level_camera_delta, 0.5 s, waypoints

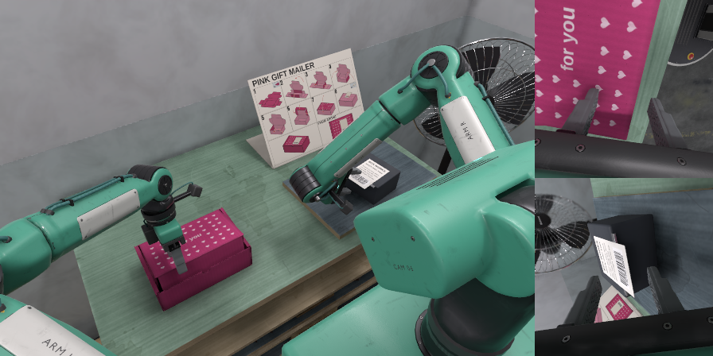R 224 752 786, 66 50 56, -39 87 -31, 55. L -221 732 513, 13 97 -21, 51 -24 -83, 59. Base. Camera 866, -1 68 73, 100 2 0

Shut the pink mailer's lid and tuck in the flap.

R500500499500500502500 L505536491529500517500 B500500500
